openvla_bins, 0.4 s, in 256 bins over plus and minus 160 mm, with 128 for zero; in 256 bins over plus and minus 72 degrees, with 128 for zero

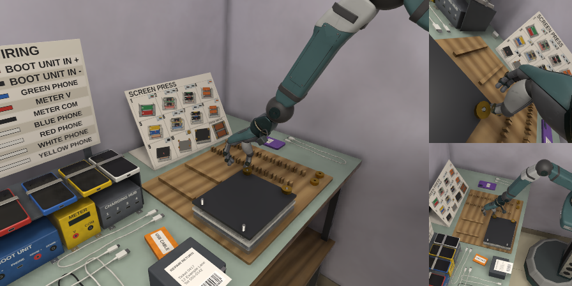R 77 66 915, 0 88 47, -83 -26 49, 39, tips 13 21 124, 24 75 126, 7 75 125. Base. Camera 563, 1 -89 -46

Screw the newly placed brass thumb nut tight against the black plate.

127 116 126 133 123 124 126 129 126 128 128 128 128 128 128 128 128 128 128
